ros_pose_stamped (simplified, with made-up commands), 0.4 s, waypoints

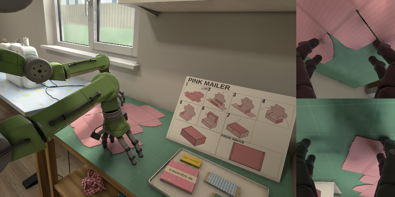R 381 -203 23, 25 -7 -97, -3 100 -8, 126, tips 18 -74 147, 18 75 147, -18 74 147, -18 -74 147. L 645 158 30, 30 -5 -95, -49 85 -20, 100, tips 18 59 147, 18 -58 147, -18 -58 147, -18 58 147. Base. Camera 8 -584 417, 75 57 -33, 63 -77 9
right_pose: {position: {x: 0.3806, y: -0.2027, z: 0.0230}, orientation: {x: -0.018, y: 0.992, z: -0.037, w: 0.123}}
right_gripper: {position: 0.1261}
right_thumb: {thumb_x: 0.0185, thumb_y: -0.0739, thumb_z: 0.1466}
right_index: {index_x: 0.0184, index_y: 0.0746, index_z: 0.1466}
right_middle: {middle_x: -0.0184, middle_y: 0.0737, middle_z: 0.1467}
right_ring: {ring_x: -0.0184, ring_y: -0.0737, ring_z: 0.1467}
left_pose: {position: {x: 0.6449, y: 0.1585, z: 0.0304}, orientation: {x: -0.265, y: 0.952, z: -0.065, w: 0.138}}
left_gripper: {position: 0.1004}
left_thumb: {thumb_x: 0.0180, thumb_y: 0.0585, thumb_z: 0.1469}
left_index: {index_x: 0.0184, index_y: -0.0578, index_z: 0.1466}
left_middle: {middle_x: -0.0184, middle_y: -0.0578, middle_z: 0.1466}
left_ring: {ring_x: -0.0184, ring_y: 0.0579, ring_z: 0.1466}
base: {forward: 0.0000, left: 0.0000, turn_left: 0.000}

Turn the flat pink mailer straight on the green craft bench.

right_pose: {position: {x: 0.3936, y: -0.2285, z: 0.0224}, orientation: {x: -0.017, y: 0.991, z: -0.042, w: 0.124}}
right_thumb: {thumb_x: 0.0185, thumb_y: -0.0738, thumb_z: 0.1467}
right_index: {index_x: 0.0184, index_y: 0.0701, index_z: 0.1479}
right_middle: {middle_x: -0.0184, middle_y: 0.0736, middle_z: 0.1467}
right_ring: {ring_x: -0.0184, ring_y: -0.0736, ring_z: 0.1467}
left_pose: {position: {x: 0.6073, y: 0.1635, z: 0.0283}, orientation: {x: -0.267, y: 0.952, z: -0.066, w: 0.136}}
left_gripper: {position: 0.1029}
left_thumb: {thumb_x: 0.0186, thumb_y: 0.0608, thumb_z: 0.1467}
left_index: {index_x: 0.0184, index_y: -0.0577, index_z: 0.1464}
left_middle: {middle_x: -0.0184, middle_y: -0.0577, middle_z: 0.1464}
left_ring: {ring_x: -0.0184, ring_y: 0.0577, ring_z: 0.1464}
base: {forward: 0.0001, left: -0.0002, turn_left: 0.000}
